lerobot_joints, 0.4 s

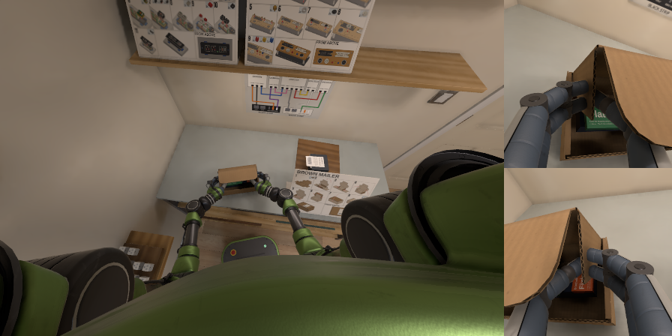R joints -1 -15 79 96 -47 4, 503 -113 146, 88 15 -45, 7 -98 -19, 0, tips 0 -9 145, 12 6 145, -12 6 145. L joints -1 -12 77 93 -52 5, 514 96 148, 86 -23 -45, -16 -97 19, 0, tips 0 8 145, 12 -7 144, -12 -7 145. Torso joints 824. Base. Camera 91 -12 1031, 46 -8 -88, -18 -98 0
{"right_j1.pos": -1.2, "right_j2.pos": -14.9, "right_j3.pos": 79.4, "right_j4.pos": 95.7, "right_j5.pos": -47.3, "right_j6.pos": 3.8, "right_grip.pos": 0, "right_thumb_x.pos": 0.0, "right_thumb_y.pos": -9.2, "right_thumb_z.pos": 144.7, "right_index_x.pos": 11.5, "right_index_y.pos": 5.8, "right_index_z.pos": 145.0, "right_middle_x.pos": -11.5, "right_middle_y.pos": 6.4, "right_middle_z.pos": 145.5, "left_j1.pos": -1.1, "left_j2.pos": -12.1, "left_j3.pos": 77.4, "left_j4.pos": 92.7, "left_j5.pos": -52.1, "left_j6.pos": 5.1, "left_grip.pos": 0, "left_thumb_x.pos": 0.0, "left_thumb_y.pos": 8.3, "left_thumb_z.pos": 144.9, "left_index_x.pos": 11.5, "left_index_y.pos": -6.8, "left_index_z.pos": 144.4, "left_middle_x.pos": -11.5, "left_middle_y.pos": -6.6, "left_middle_z.pos": 145.2, "t1.pos": 823.9, "forward.pos": 0.0, "left.pos": 0.0, "turn_left.pos": 0.0}

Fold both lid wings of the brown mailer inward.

{"right_j1.pos": -1.0, "right_j2.pos": -9.7, "right_j3.pos": 57.9, "right_j4.pos": 117.1, "right_j5.pos": -55.9, "right_j6.pos": -31.0, "right_grip.pos": 0, "right_thumb_x.pos": 0.0, "right_thumb_y.pos": 5.7, "right_thumb_z.pos": 137.3, "right_index_x.pos": 11.5, "right_index_y.pos": -5.4, "right_index_z.pos": 140.5, "right_middle_x.pos": -11.5, "right_middle_y.pos": -3.0, "right_middle_z.pos": 141.5, "left_j1.pos": -0.1, "left_j2.pos": -6.7, "left_j3.pos": 55.4, "left_j4.pos": 111.2, "left_j5.pos": -60.2, "left_j6.pos": -27.8, "left_grip.pos": 0, "left_thumb_x.pos": 0.0, "left_thumb_y.pos": -7.0, "left_thumb_z.pos": 136.8, "left_index_x.pos": 11.5, "left_index_y.pos": 4.3, "left_index_z.pos": 140.7, "left_middle_x.pos": -11.5, "left_middle_y.pos": 4.9, "left_middle_z.pos": 140.2, "t1.pos": 823.7, "forward.pos": 0.3, "left.pos": 0.1, "turn_left.pos": 0.0}
